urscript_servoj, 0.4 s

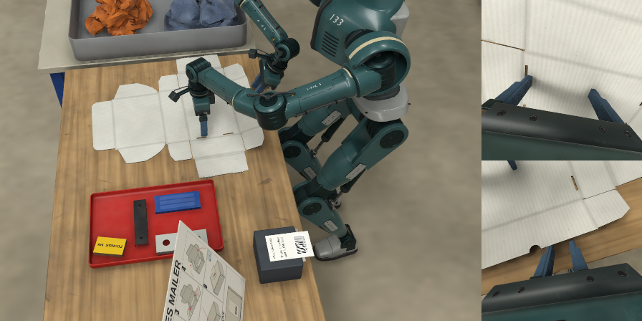R joints 97 10 -123 132 57 -85 133, 316 -75 826, 43 -17 -88, -12 -98 13, 29. L joints 78 11 -92 71 -101 83 -119, 517 24 816, 1 1 -100, 1 -100 -1, 110. Torso joints 356. Base. Camera 625 1286 2112, -12 -63 -77, -98 18 0
servoj([1.6899, 0.1782, -2.1509, 2.2992, 1.0026, -1.4921, 2.3269]) # right
rq_move(187) # right
servoj([1.3610, 0.1951, -1.5997, 1.2318, -1.7576, 1.4423, -2.0795]) # left
rq_move(1) # left
set_torso([0.356])
set_base([0.000, 0.000, 0.0000])

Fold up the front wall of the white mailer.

servoj([1.7632, 0.2156, -2.2059, 2.3797, 0.8046, -1.4947, 2.3816]) # right
rq_move(255) # right
servoj([1.3515, 0.1663, -1.6262, 1.2036, -1.7676, 1.4589, -2.0834]) # left
rq_move(0) # left
set_base([0.000, 0.000, 0.0001])
